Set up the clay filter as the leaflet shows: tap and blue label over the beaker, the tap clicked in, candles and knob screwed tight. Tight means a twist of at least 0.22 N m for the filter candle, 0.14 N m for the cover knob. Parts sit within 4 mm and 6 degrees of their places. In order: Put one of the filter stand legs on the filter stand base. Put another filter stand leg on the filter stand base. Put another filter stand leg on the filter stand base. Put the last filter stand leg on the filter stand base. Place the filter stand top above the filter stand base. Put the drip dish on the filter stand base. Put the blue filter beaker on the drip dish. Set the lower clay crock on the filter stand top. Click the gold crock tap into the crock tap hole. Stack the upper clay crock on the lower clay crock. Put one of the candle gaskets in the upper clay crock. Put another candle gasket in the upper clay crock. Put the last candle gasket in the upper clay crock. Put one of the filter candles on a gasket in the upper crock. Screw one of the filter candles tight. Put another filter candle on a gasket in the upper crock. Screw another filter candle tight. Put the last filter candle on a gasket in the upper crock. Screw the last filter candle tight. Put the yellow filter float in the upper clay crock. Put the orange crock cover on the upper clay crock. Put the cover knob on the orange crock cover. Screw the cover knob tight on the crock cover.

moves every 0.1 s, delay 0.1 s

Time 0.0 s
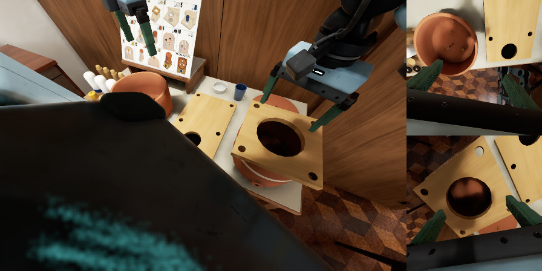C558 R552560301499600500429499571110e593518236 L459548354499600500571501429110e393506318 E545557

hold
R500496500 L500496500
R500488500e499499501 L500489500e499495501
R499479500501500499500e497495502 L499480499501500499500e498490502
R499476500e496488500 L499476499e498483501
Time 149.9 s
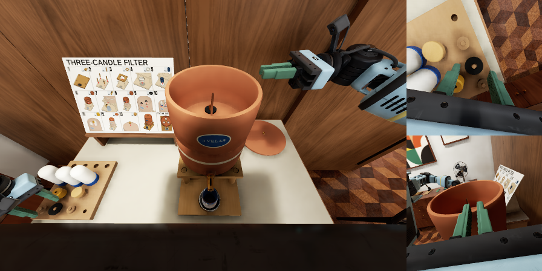C551 R541539332400505498498500600011e634546266 L371628274510599492438500421051e358544207 E500551

L500515500
L500519500
L500519500
L500515500
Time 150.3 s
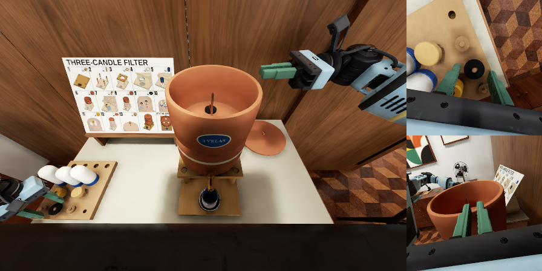C551 R541539332400505498498500600011e634546266 L371635274510599492438500421051e358544211 E500551

L500509500
hold
hold
L500500500500500500477
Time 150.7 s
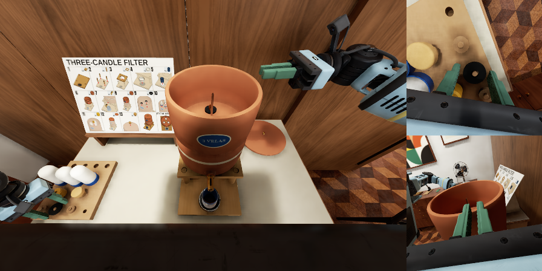C551 R541539332400505498498500600011e634546266 L371637274510599492438500421051e357544212 E500551

hold
hold
hold
L500498500
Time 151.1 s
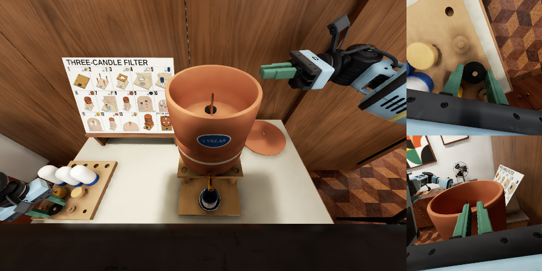C551 R541539332400505498498500600011e634546266 L371637274510599492438500421039e357544212 E500551

L500491500
L501482500e500501489
Re500496500 L505471501500502500500e502502487
L510462503500504500500
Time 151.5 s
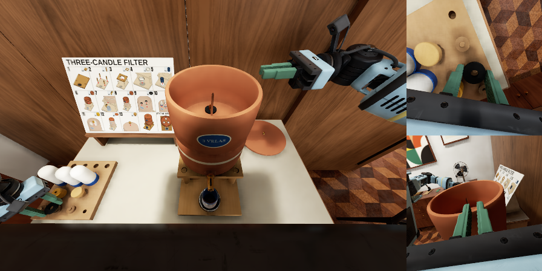C551 R541539331400505498498500600011e634546266 L371632274510599492438500422039e358544209 E500551

L520460507500507500500
L530463510500511500500
L536465512500514500500
L539466513499515500500
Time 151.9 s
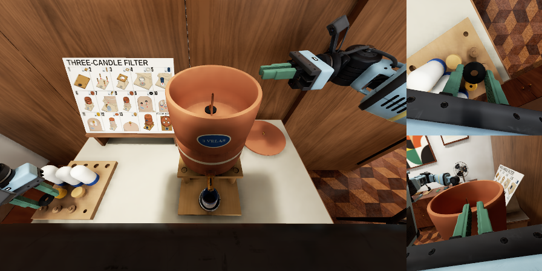C551 R541540332400505498498500600011e634545266 L381615277508599492428500431039e358544208 E500551

L540466513499515500500
L540466513500515499500
L540467513500516499500
L540467513500516500500
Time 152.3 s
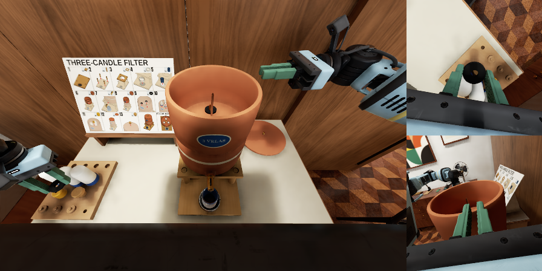C551 R541540332400505498498500600011e634545266 L399599283506599490414500449039e357543220 E500551

L540467513499515500500
L540467514499515499500
L540466514500515499500e513484547
L540466513500515500500e515480545
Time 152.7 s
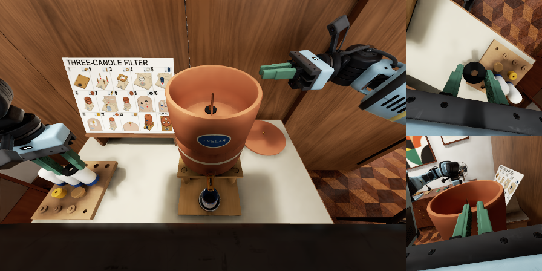C551 R541540332400505498498500600011e634545266 L417584289504599488404500472039e360540239 E500551

L540466513500515500500e519478544
L540467513500515499500
L540467514500515499500
L540467514500515500500
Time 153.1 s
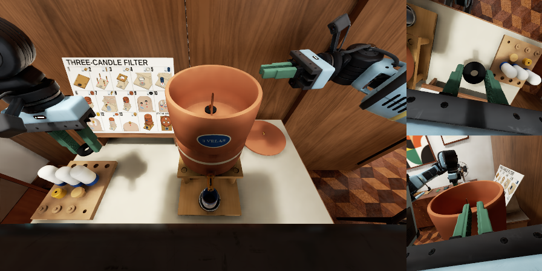C551 R541539332400505498498500600011e634545266 L435569295501599488400500495039e369530259 E500551

L540466514500516500500
L540467513500516500500
L539467513500515499500e538471526
L539467513500515499500e539463518
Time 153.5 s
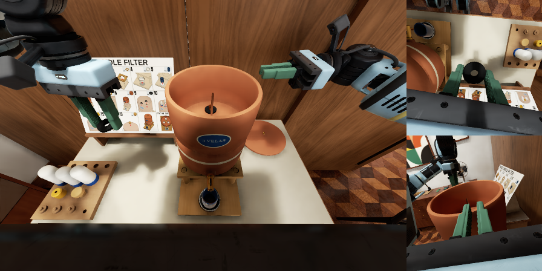C551 R541539331400505498498500600011e634545266 L453554301498599488402500519039e384521276 E500551

L540467514500515500500e540462513
L541470514500515500500e544471515
L543477515501516500500e545483517
L544485516501517500500e546490517
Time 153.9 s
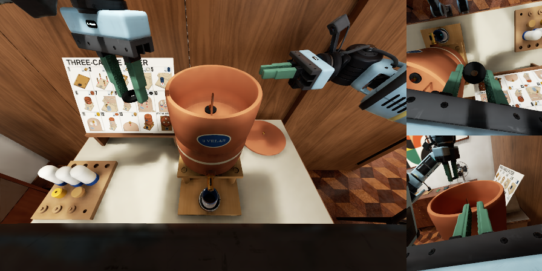C551 R541539332400505498498500600011e634545266 L471540307495599488409501541039e402506283 E500551

L545494516500518500500e548495516
L545501516500517499500e546499514
L539513513500514499500
L529524510501511499500
